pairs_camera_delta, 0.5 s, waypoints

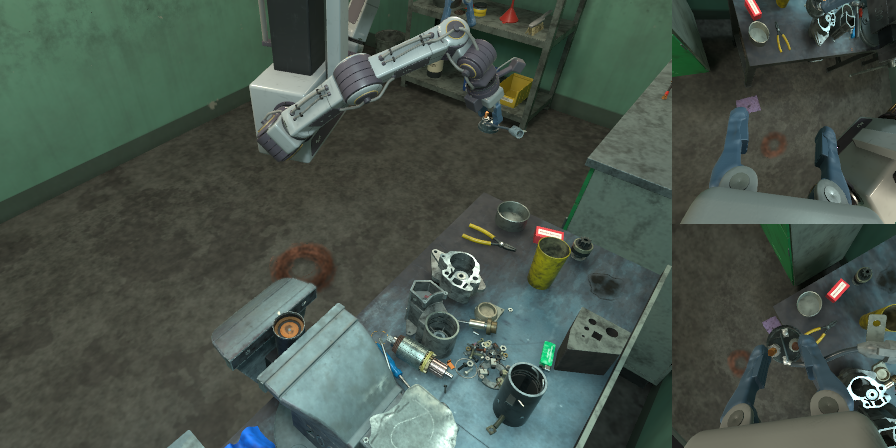R 363 -260 1096, 41 44 79, 55 57 -61, 31. L 328 -542 1239, 3 98 18, -92 9 -39, 72. Base. Camera 919, -1 -72 -69

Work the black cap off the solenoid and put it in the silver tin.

R: position x=+0 y=+0 z=+0 rotation rx=+0.0 ry=+0.0 rz=+0.0 grip=-31 | L: position x=+0 y=+1 z=+0 rotation rx=+0.1 ry=+0.0 rz=+0.0 | base forward=+17 left=+57 turn_left=+2.5
